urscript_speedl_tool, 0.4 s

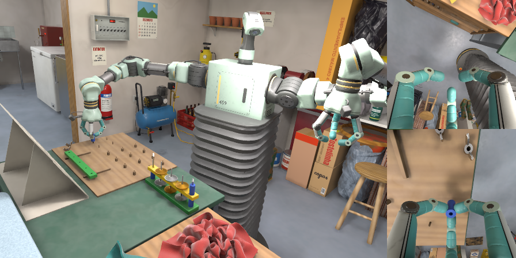R -437 551 1214, 0 100 1, -23 -1 97, 13, tips 0 -16 132, 12 7 131, -12 7 131. L 422 291 727, 1 100 0, -99 0 -11, 31, tips 0 23 132, 20 -12 133, -20 -12 133. Base. Camera 1410, 3 36 93, 100 -8 0

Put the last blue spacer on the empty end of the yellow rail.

speedl(in_tool([-0.070, -0.099, -0.131, 0.00, 0.00, 0.00]), a=5) # right
rq_move(255) # right
set_thumb([0.000, 0.000, 0.000]) # right
set_index([0.000, 0.000, 0.000]) # right
set_middle([0.000, 0.000, 0.000]) # right
speedl(in_tool([0.000, 0.000, 0.000, 0.00, 0.00, 0.00]), a=5) # left
rq_move(200) # left
set_thumb([0.000, 0.000, 0.000]) # left
set_index([0.000, 0.000, 0.000]) # left
set_middle([0.000, 0.000, 0.000]) # left
set_base([0.000, 0.000, 0.000])
